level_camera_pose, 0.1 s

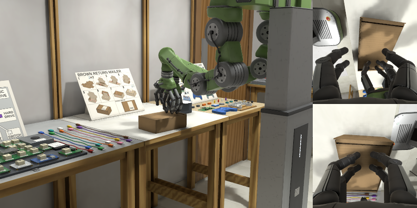R 83 413 2038, -6 100 -6, 72 1 -69, 22, tips 18 -18 146, 18 21 147, -18 18 147, -18 -18 147. L 55 363 1943, 1 98 19, -72 -13 68, 80, tips 18 48 146, 18 -48 147, -18 -48 147, -18 48 147. Base. Camera 500, 0 18 98, 100 0 0
R521603759494600494572501431022t500500500i500500500m500500500r500500500 L514591736501598519428487568080t500500500i500500500m500500500r500500500 B500500500

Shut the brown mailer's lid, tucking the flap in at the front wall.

R521602759494600493572500431025t500501500i500502501r500499500 L513591736501598518428488568080
